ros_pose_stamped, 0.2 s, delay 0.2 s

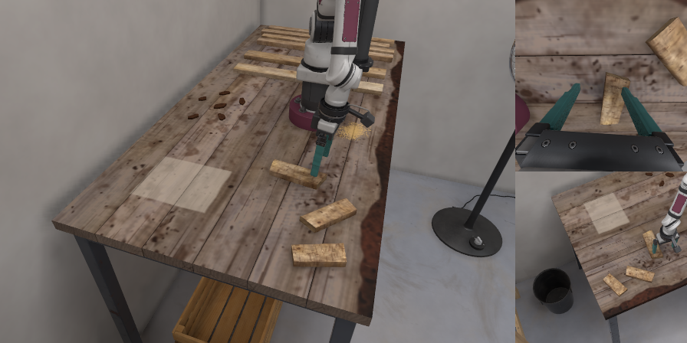R 284 73 44, -1 -8 -100, 99 -10 0, 80. Camera 1048 169 624, -73 -26 -63, -33 94 0
pose: {position: {x: 0.2838, y: 0.0728, z: 0.0444}, orientation: {x: 0.742, y: 0.669, z: -0.030, w: 0.030}}
gripper: {position: 0.0800}

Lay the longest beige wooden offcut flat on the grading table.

pose: {position: {x: 0.2880, y: 0.0645, z: 0.0442}, orientation: {x: 0.742, y: 0.669, z: -0.028, w: 0.026}}
